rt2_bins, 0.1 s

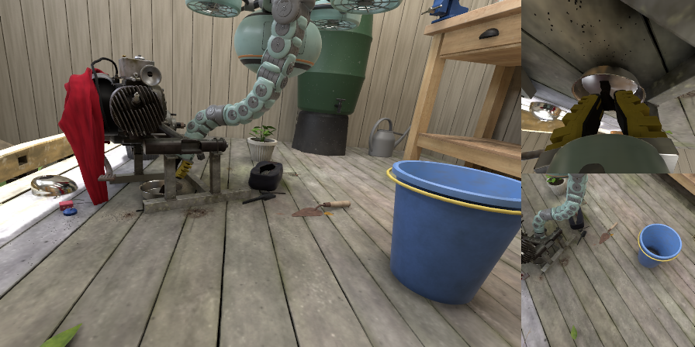R 157 -357 82, 31 -38 -87, 53 83 -17, 14. Camera 1155 -158 403, -95 12 -29, 9 99 9

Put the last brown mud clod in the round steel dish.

0 129 128 127 131 128 123 235
